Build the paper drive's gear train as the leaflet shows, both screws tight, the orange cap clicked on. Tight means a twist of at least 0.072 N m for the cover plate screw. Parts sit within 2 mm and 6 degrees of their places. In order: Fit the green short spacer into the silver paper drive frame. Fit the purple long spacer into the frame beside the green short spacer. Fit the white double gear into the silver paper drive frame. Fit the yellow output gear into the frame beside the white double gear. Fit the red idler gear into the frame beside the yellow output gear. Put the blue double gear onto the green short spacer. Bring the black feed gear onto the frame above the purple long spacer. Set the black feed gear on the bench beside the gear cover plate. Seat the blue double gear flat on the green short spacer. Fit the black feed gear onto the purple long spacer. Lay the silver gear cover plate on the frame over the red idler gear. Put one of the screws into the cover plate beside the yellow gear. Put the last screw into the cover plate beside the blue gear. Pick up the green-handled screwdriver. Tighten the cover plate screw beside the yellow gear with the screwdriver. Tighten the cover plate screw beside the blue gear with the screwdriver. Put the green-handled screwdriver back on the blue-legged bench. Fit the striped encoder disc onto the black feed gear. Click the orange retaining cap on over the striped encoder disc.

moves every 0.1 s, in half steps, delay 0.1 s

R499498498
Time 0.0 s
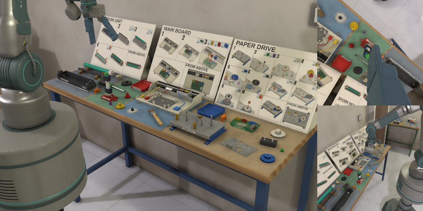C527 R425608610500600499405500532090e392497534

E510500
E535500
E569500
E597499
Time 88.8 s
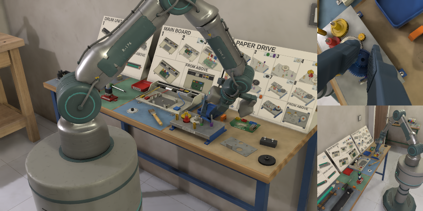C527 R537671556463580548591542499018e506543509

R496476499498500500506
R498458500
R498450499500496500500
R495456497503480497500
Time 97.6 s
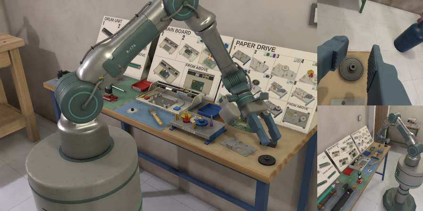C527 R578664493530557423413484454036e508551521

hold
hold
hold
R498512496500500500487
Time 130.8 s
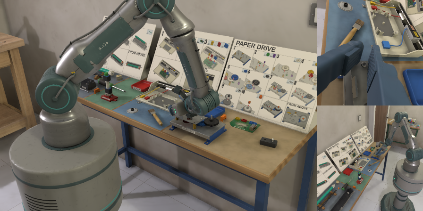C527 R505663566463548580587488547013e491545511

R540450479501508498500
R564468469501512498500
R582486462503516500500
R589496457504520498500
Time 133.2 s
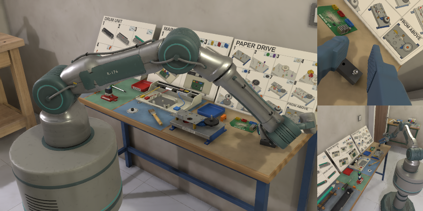C527 R592666525519544588597479489035e508577484

hold
R501512498500502500485
R501528498500502500479
R501530498500500500500
R499522498
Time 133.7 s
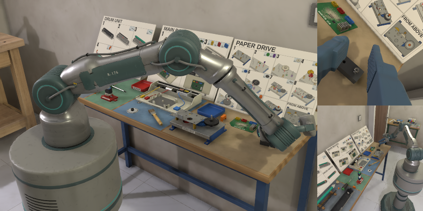C527 R592668525520544587597479488035e508579484

R496520499
R496518499
R494512500
R492508500
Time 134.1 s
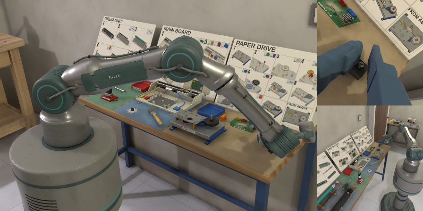C527 R592674525520544587597479489014e509583483

hold
hold
R496498499500500500494
hold
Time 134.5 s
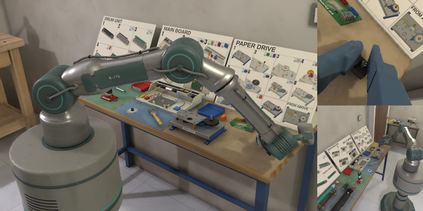C527 R592676525520544587597479488014e510583483

hold
hold
hold
hold
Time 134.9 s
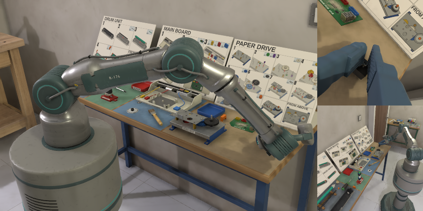C527 R592676525520544587597479489008e510583483

R498486499500500500497
R498474499
R496464499
R491460502500498500500
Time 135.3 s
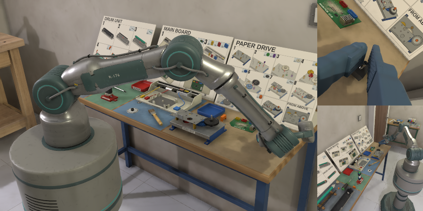C527 R592673525520544587597480488007e509582483

R467454507500482500500
R439450516500466500500
R416446523500454500500
R405444526500448500500
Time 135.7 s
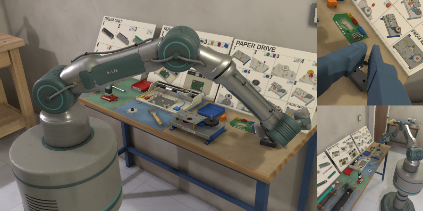C527 R583663528505545589598479505007e507575484

R398452526500444500500
R393464525500440500500
R389482525500438500500
R388492525501436501500
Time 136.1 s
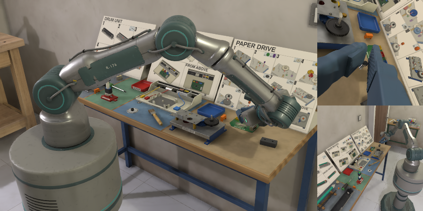C527 R561655534469545584587479544007e506569490

R386498525501434502500
R386498524501434502500
R387498522500434500500
R389498520498436501500
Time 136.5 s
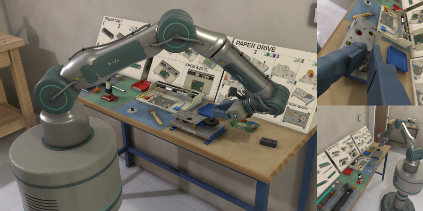C527 R537654539434544560558479579007e506567500

R398500519498440502500
R411506515500448502500
R446520508500468500500
R480528502
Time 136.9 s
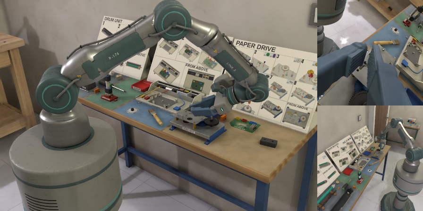C527 R519655543416544532525479595007e503563514

R496522497
R498510500
hold
R496500499
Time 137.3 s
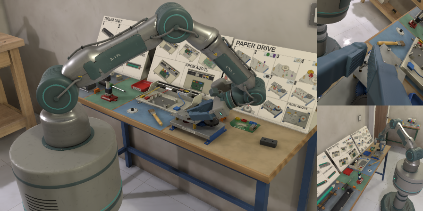C527 R517660543415544528520480596007e504565516

hold
hold
hold
R498500502496498499500
R499502504494498499500
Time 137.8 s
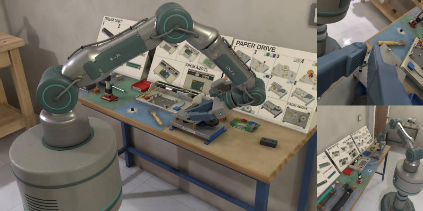C527 R517660543415545527520480596007e504565516

R499504504494500499500
R498504500496500499500
R498504500
R498506500
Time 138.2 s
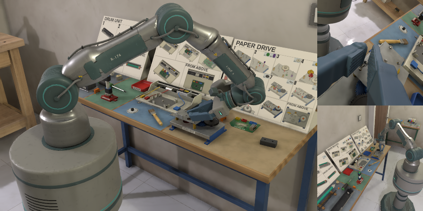C527 R517662544415546525520484597007e504566518

hold
hold
R498498498
R498496498
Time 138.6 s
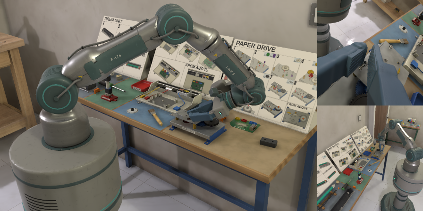C527 R517662544415546525519484597007e504567518

hold
R496496498
R496498498
R496502498
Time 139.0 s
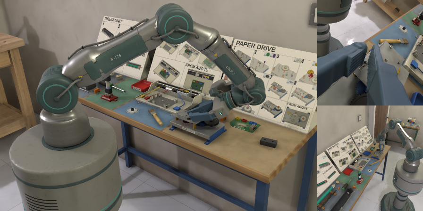C527 R517662544415546525519484597007e504567518

hold
R498502498498500500500
hold
hold
R496498500
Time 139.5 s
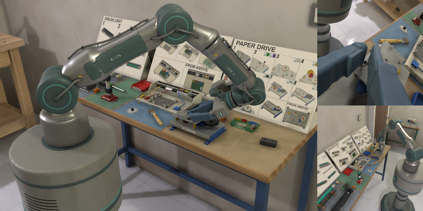C527 R517662544415546525519484597007e504567518

R496496500
hold
R498496500
R498498500
R498502500
hold
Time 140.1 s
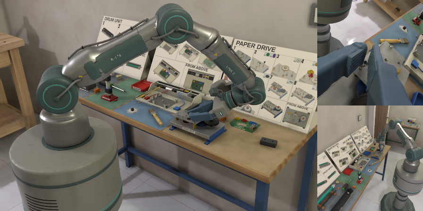C527 R517662544415546525519484597007e504567518

hold
R498498500
R498496500
R496496500
R494496499
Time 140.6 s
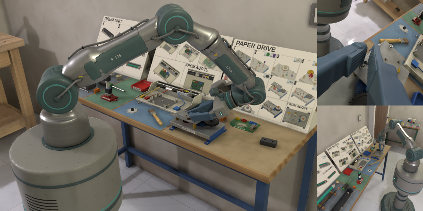C527 R517662544415546525519484597007e504567518

R494498499
R496502500
hold
hold
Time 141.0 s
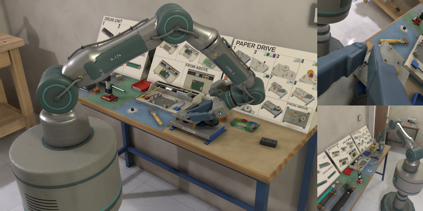C527 R517662544415546525519484597007e504567518

R498498498
R498496498
hold
R498496496
R498500496
R498502498
hold
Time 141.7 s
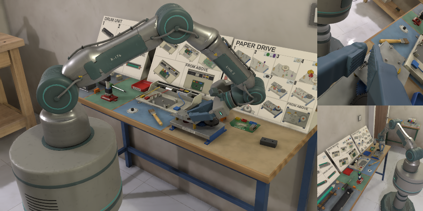C527 R517662544415546525519484597007e504567518

R498498500
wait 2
R498500498
R498502498
R496502500
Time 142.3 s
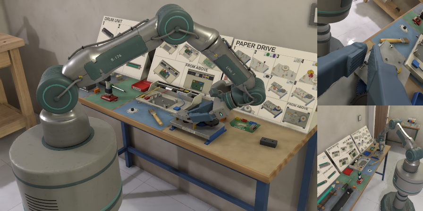C527 R517663544415546525519484597007e505567518

R496500500
hold
hold
R498502498
R498504498
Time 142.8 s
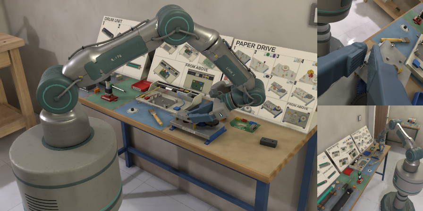C527 R517663544415546525519484597007e505567518

hold
R496500500
hold
hold
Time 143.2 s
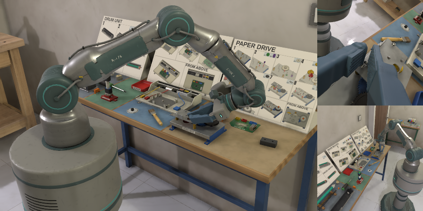C527 R517664544415546525519484597007e505568518

R498496498500500500505
hold
hold
hold
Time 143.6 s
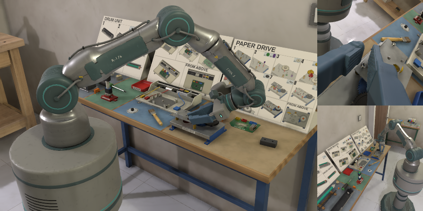C527 R517664544415546525519484597012e505568518

hold
hold
R498478502
R496456504500500498518
R485438515500492496500
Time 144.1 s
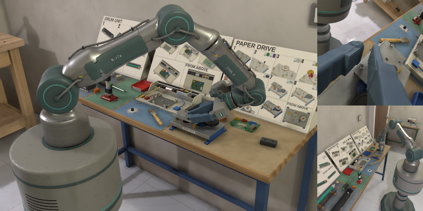C527 R517663544415546525520484597012e505567518

R472428526499484492540
R462424538497476490535
R453430546498470488500
R444456557498462486500
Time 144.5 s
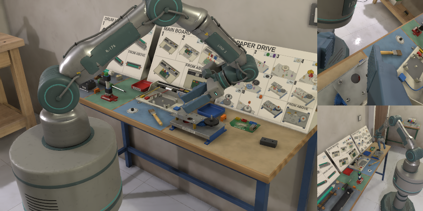C527 R511647551415552512505485599055e496554523

R435482566500456484500
R432498572501454482500
R433500573503456480500
R432500572505456480500
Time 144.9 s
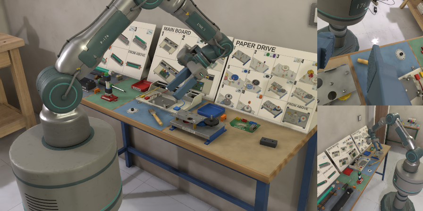C527 R498644566424563485471487595055e483545538

R432500572508454481500
R434500574509454482500
R434498576511456483500
R434498575512456484500
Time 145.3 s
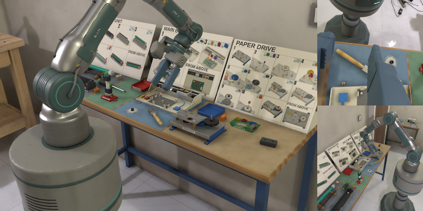C527 R485644580440572467442488580055e468539552

R434500576513456485500
R433500577514456486500
R434500577515456487500
R433498577518456487500
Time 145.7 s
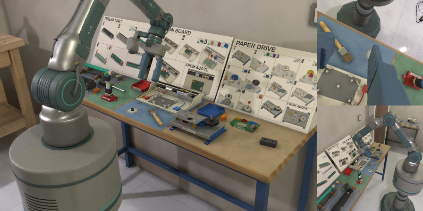C527 R470645599465583456414491551055e452536561

R433498580519456489500
R434498580518454491500
R433500581519454493500
R433500580520456496500
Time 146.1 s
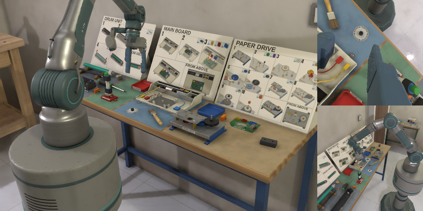C527 R457645615485590458403494522055e438535568

R434498579522456498500
R433498579522456500500
R432498582522454501500
R433500581520454503500
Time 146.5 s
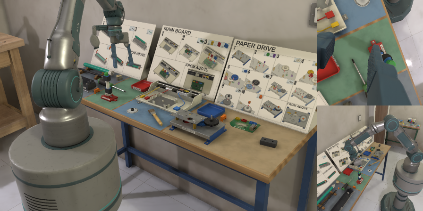C527 R441645635501596471402496482055e426536572

R433502580519456505500
R436514575521458505500
R441528570519460506500
R448546563517464507500
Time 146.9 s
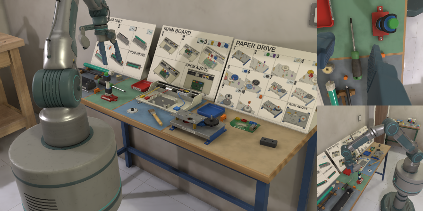C527 R427648653506599486414498450055e418539576

R455564556513470509500
R459574549511474508500
R462574544511474506500
R469558534509480505500
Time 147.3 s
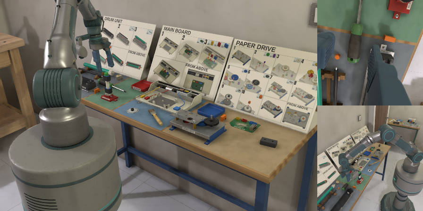C527 R416662665503600496428499431055e414548584

R480540523507486504500
R493518510
R500504500
hold
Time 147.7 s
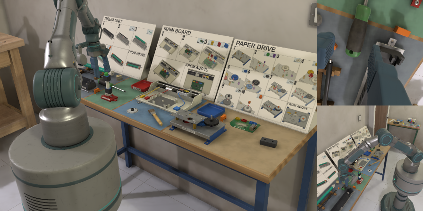C527 R412670670501600499434500425055e412555589

R503498497501500502500
hold
hold
hold
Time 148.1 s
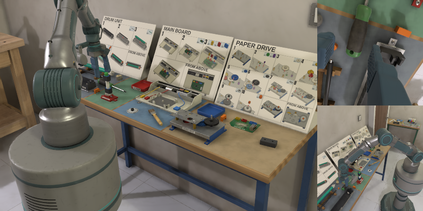C527 R412670670500600500434500425055e412555589

hold
hold
R503496495
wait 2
R502498499
hold
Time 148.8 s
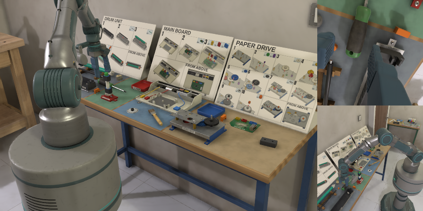C527 R413670670500600500434500425055e412554589

R503508500500500500492
R508528503500502500500
R510542505500502500492
R507544505
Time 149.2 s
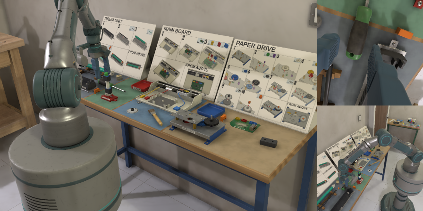C527 R413671670500600500434500425048e413557590

R505534503
R506526500
R506514500
R503504500
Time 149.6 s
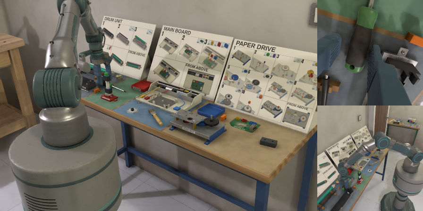C527 R414681672500600499434500425046e413562593

hold
hold
R500498497501500501472
hold
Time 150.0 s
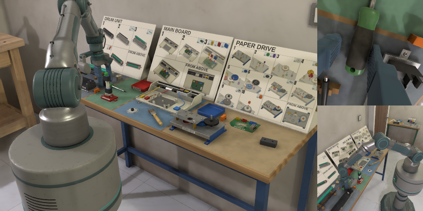C527 R415682672500600500434500425046e413563594

hold
hold
hold
hold
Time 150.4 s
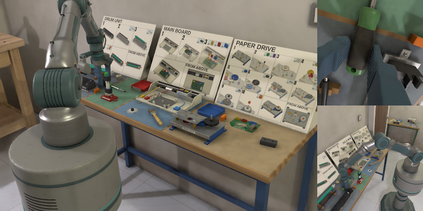C527 R414682672499600500434500425033e414563594

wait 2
R504474496509500510500
R508448493520500523500
R512422489529500533500
R515412484536500541500
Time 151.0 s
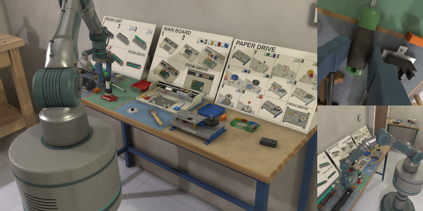C527 R415676671488599510434500425033e417556590

R524412479540500545500
R532418472538500546500
R536426468538500546500
R540434464540500545500
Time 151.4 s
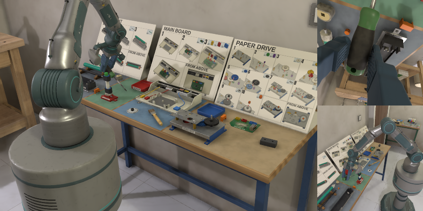C527 R419660667462586534434500425033e429540576

R548440460541500546500
R551446458541498546500
R552458453541498546500
R554468450541498547500
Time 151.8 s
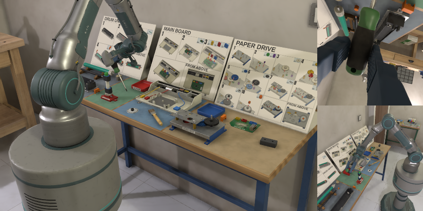C527 R430646658435550558434500425033e444538569

R556476449539500545500
R555486447537500542500
R548494451534498540500
R541500458528498534500
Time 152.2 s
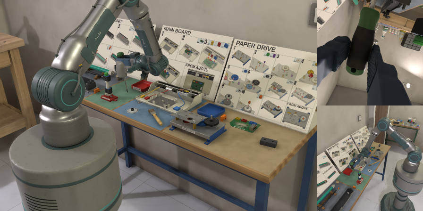C527 R443642647426510567433500426033e462549569

R524506472520498523500
R507510485512498510500
R499512496
R496518499
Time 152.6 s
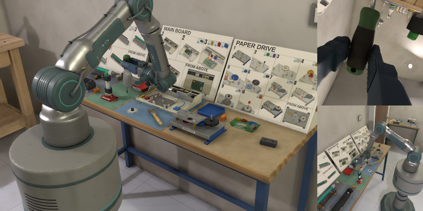C527 R448642643426490566433501426033e472562571

R494518500
hold
hold
hold
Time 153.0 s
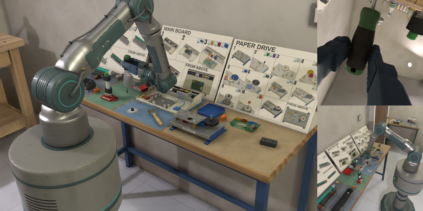C527 R449643642426488566433502426033e472563572

R494512501
R494508501491500495500
R494508498485500487500
R496510496479500478500
R497510495474500472500
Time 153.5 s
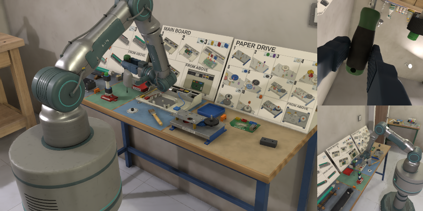C527 R449643643426492566433501426033e472561571

R497512497467500471500
R497512499470500467500
R497512500471500467500
R499512498472502469500
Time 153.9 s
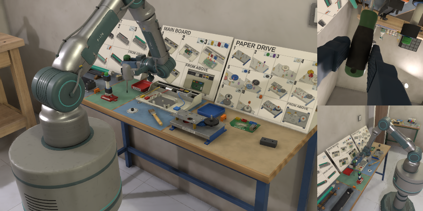C527 R449643642427520565434500425033e466548565

R499512498471502469500
R497512497471502467500
R497512497471500467500
R497512497471502467500
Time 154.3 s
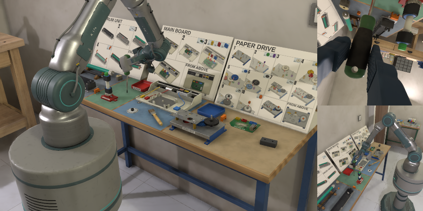C527 R449644642433544559434500425032e457537560

R499512498472502468500
R497512497472502468500
R497514497472500468500
R497514497472500468500
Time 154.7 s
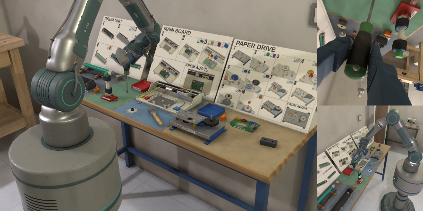C527 R450645641448571546434500425032e448530557

R497514497471502467500
R497512497470502468500
R497512497470500468500
R499514496472500469500
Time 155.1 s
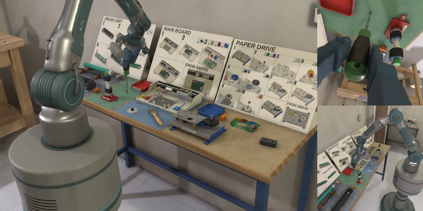C527 R450645641466589531433500425032e439527557

R498514494472500468500
R499514496475500471500
R499514498480500477500
R500514497488500486500
